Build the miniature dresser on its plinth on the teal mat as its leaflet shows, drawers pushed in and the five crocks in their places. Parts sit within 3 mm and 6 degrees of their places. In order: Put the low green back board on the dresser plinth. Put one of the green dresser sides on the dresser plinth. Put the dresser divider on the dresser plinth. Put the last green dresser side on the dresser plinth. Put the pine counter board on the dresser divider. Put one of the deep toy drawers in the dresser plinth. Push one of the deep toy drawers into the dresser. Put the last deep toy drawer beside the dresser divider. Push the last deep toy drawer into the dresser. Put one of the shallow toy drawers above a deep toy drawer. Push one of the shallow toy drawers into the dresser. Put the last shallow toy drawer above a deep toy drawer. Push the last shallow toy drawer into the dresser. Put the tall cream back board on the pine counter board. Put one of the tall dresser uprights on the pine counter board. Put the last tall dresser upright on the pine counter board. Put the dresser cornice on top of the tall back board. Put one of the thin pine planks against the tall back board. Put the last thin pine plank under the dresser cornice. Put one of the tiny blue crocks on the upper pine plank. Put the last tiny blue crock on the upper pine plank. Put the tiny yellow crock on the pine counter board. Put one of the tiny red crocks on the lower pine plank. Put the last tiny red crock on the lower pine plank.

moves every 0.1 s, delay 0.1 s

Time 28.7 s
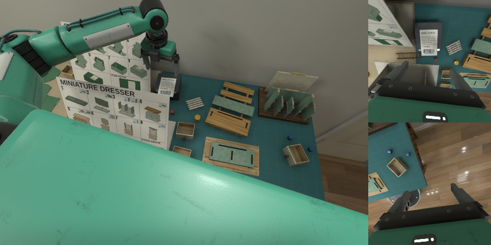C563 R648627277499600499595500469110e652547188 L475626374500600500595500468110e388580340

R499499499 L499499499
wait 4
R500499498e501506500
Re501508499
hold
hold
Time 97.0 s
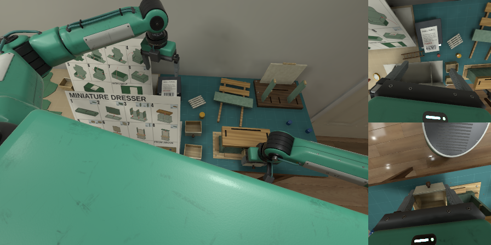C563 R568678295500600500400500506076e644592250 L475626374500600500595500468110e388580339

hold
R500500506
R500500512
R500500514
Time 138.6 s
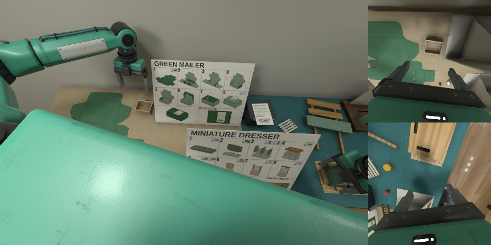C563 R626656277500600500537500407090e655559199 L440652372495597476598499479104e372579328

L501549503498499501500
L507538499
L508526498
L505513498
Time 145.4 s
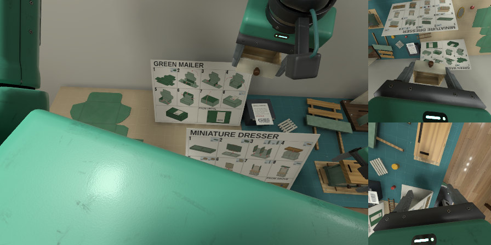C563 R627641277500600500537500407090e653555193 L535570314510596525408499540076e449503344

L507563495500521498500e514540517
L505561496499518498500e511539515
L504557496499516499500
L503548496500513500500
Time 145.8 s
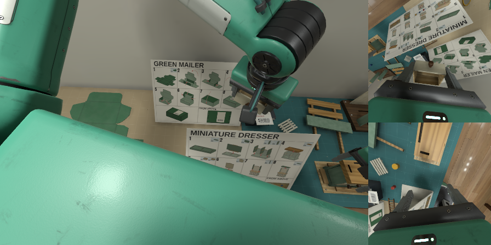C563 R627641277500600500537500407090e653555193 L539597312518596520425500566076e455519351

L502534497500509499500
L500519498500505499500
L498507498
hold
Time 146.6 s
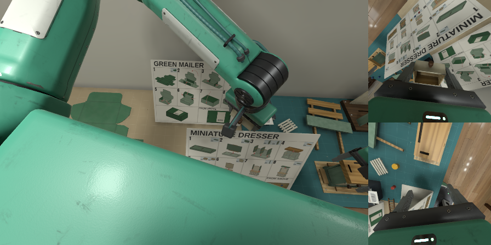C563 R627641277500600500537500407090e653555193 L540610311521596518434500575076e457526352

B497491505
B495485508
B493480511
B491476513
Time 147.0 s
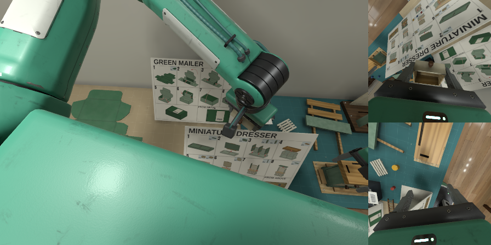C563 R627641277500600500537500407090e654555192 L541610311521596518434500575076e458526352

B490471515
B489466518
B488462521
B486459523
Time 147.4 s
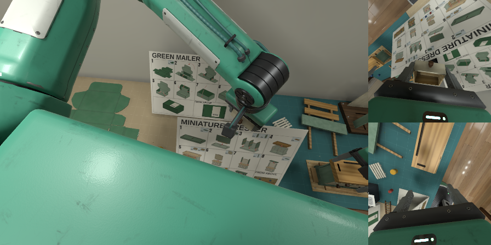C563 R627641277500600500537500407090e654555193 L541610311521596518434500575076e458526352

B485454524
B484450526
B483447529
B482444531
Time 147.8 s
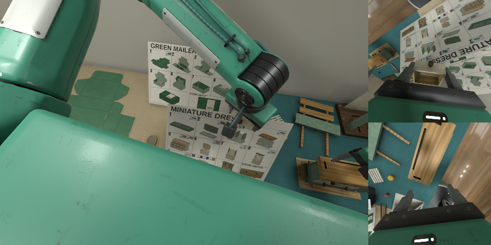C563 R627641277500600500537500407090e653555193 L541610311521596518433500575076e458526352

B481441532
B480439533
B479436534
B479434535
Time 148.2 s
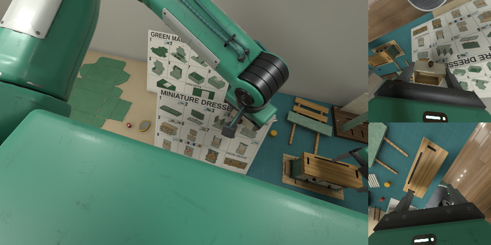C563 R627641277500600500537500407090e654555193 L541610311521596518433500575076e458526352

B479433536
B479432536
B478431537
B478431537
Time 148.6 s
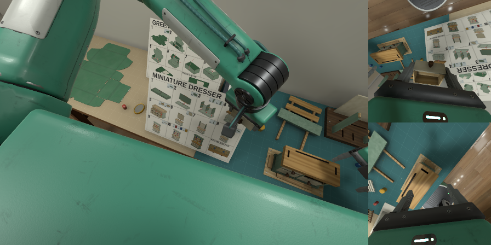C563 R627641277500600500537500407090e653555193 L540610311521596518433500575076e457526352

B478431537
B479431537
B479432537
B479433536
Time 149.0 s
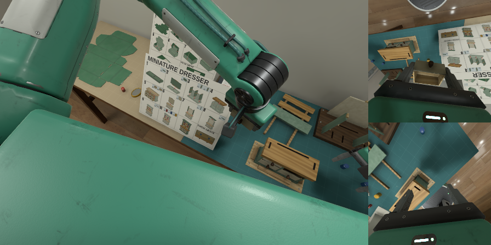C563 R627641277500600500537500407090e653555193 L540610311521596518433500575076e457526353

B479434535
B479436535
B480438534
B481440532
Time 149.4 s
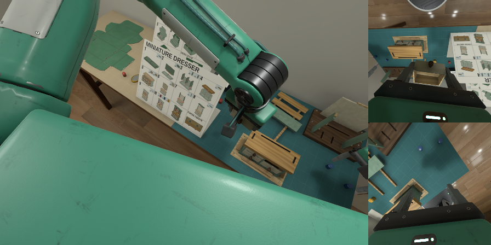C563 R627641277500600500537501407090e653555194 L540610311521596518433500575076e457526353

B482443530
B483447529
B484450527
B485453525
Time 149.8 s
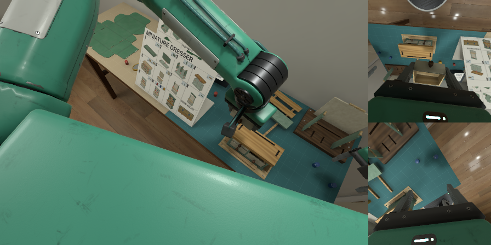C563 R626641277500600500537500407090e653555193 L540610311521596518433500575076e457526353

B486457523
B487462521
B489466518
B490470516
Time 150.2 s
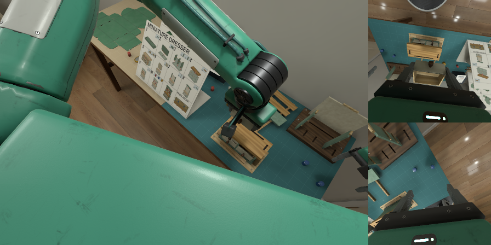C563 R626641277500600500537501407090e653555194 L540610311521596518433500575076e457526353

B491475514
B493480511
B495485508
B496490506
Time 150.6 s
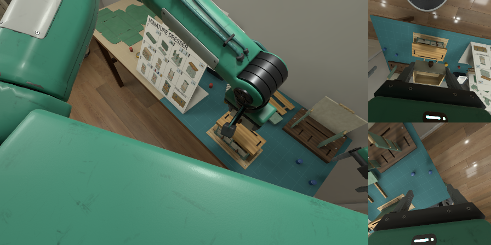C563 R626641277500600500537501407090e653555194 L540610311521596518433500575076e456526353

B498494503
hold
hold
hold
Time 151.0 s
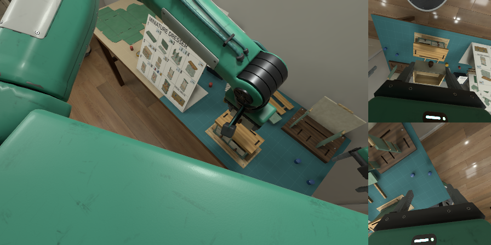C563 R626641277500600500537500407090e653555193 L540610311521596518433500575076e457526353

hold
hold
L496510501
L493522503
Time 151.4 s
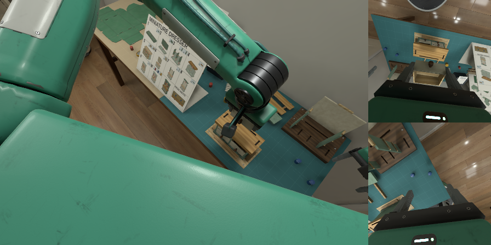C563 R627641277500600500537501407090e653555193 L540612312521596518433500575076e457528353

L491532506
L489539507
L488542507
L488543507
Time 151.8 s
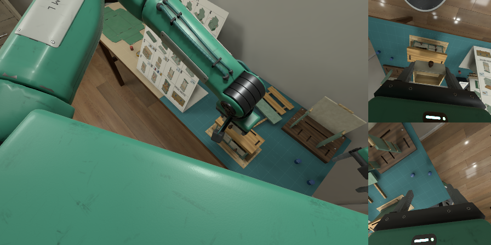C563 R627641277500600500537500407090e653555193 L536629314521596518434500575076e456539355

L488542507
L489540506
L491532505501500500500
L493522503
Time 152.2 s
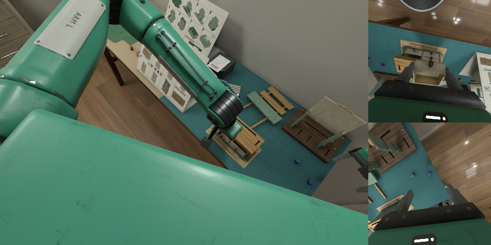C563 R627641277500600500537500407090e653555193 L532647317521596518434500575076e454550356

L496510501
L498503500
hold
hold
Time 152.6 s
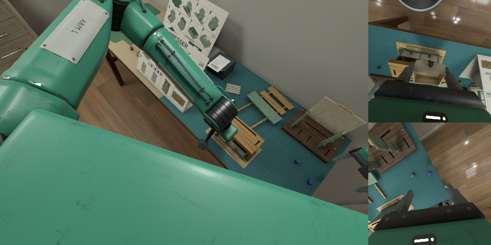C563 R627641277500600500537500407090e653555193 L531649318521596519434500575076e453553357

L498499500504501496500
L498499500507501492500
hold
L499499499501500498500
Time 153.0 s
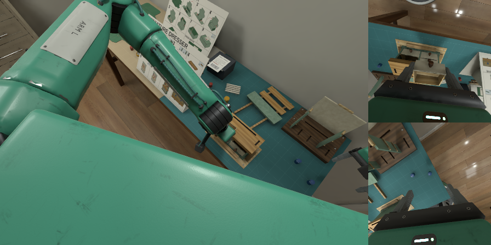C563 R627641277500600500537500407090e653555193 L531649318527593524434500575076e452555357

hold
hold
hold
hold
L498499498
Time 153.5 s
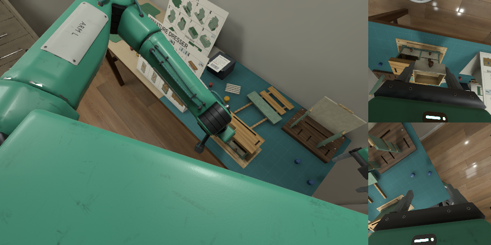C563 R627641277500600500537500407090e653555193 L531649318528593524434500575076e452555357

L498500498
L498500499
hold
hold
hold
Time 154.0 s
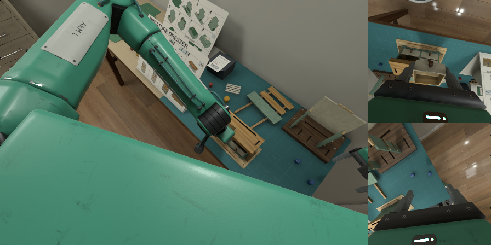C563 R627641277500600500537500407090e653555193 L531649318528593524434500575076e452555357

L496503490
L495508480
L498516472501501499500
L502523467
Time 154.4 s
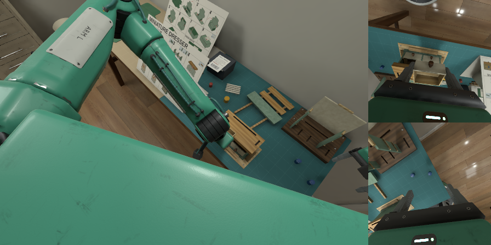C563 R627641277500600500537500407090e653555193 L530653310528593524435500576076e456561356

L510528468
L518529473
L519524483
L516517492
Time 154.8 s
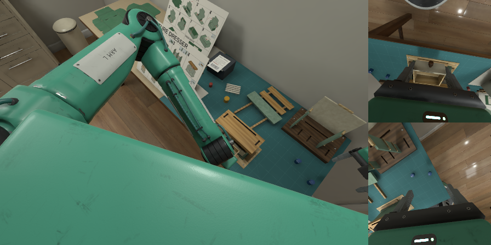C563 R627641277500600500537500407090e653555193 L537665299528593525435500576076e468574351

L513509500
L511504505
L506501505
hold
